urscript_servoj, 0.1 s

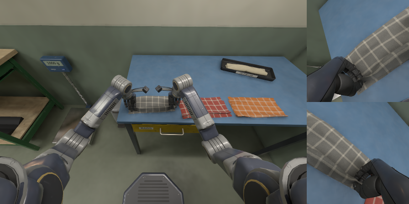R joints 12 37 -35 83 15 -97 24, 520 -110 882, -33 -1 -94, 94 2 -33, 0, tips 16 43 122, 21 57 125, 4 55 125, -13 51 122, -27 54 109. L joints 26 44 -58 86 27 -94 36, 512 123 881, -33 -1 -94, -94 -2 33, 0, tips 16 -43 123, 22 -56 126, 4 -54 124, -13 -50 122, -27 -52 109. Torso joints 608. Base. Head 0 52. Camera 109 0 1462, 61 0 -79, 0 -100 0
servoj([0.2017, 0.6543, -0.6188, 1.4494, 0.2568, -1.6968, 0.4128]) # right
rq_move(255) # right
set_thumb([0.016, 0.043, 0.122]) # right
set_index([0.021, 0.057, 0.125]) # right
set_middle([0.004, 0.055, 0.125]) # right
set_ring([-0.013, 0.051, 0.122]) # right
set_little([-0.027, 0.054, 0.109]) # right
servoj([0.4577, 0.7710, -1.0156, 1.4974, 0.4790, -1.6409, 0.6311]) # left
rq_move(255) # left
set_thumb([0.016, -0.043, 0.123]) # left
set_index([0.022, -0.056, 0.126]) # left
set_middle([0.004, -0.054, 0.124]) # left
set_ring([-0.013, -0.050, 0.122]) # left
set_little([-0.027, -0.052, 0.109]) # left
set_torso([0.608])
set_base([0.000, 0.000, 0.0000])
set_head([0.0002, 0.9082])

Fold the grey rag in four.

servoj([0.2576, 0.5755, -0.6746, 1.5507, 0.1958, -1.6078, 0.4272]) # right
set_thumb([0.017, 0.053, 0.118]) # right
set_index([0.020, 0.049, 0.122]) # right
set_middle([0.004, 0.053, 0.123]) # right
set_little([-0.028, 0.054, 0.109]) # right
servoj([0.5213, 0.7141, -1.0808, 1.5874, 0.3925, -1.5705, 0.6577]) # left
set_thumb([0.016, -0.054, 0.119]) # left
set_index([0.021, -0.047, 0.121]) # left
set_middle([0.004, -0.052, 0.123]) # left
set_base([0.000, 0.000, 0.0001])
